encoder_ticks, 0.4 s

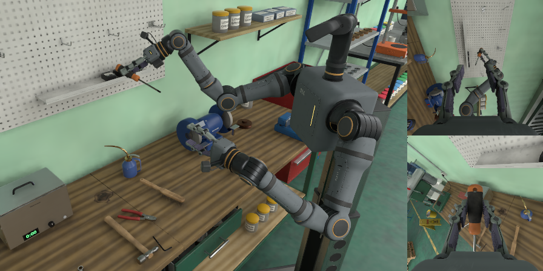R joints 65 10 81 9 -87 -144, 754 -280 1486, 86 0 -52, -32 -79 -52, 31. L joints 14 22 120 83 -49 52, 564 99 1403, 61 -79 9, -6 7 100, 50. Torso joints 930. Camera 717 965 1931, -18 -84 -51, -98 20 3
2786,2157,2970,2156,1060,411,31,2206,2303,3412,2997,1490,2638,50,930

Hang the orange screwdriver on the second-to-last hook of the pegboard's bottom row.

2864,2181,2865,1958,1065,324,0,2206,2303,3412,2997,1490,2639,50,930
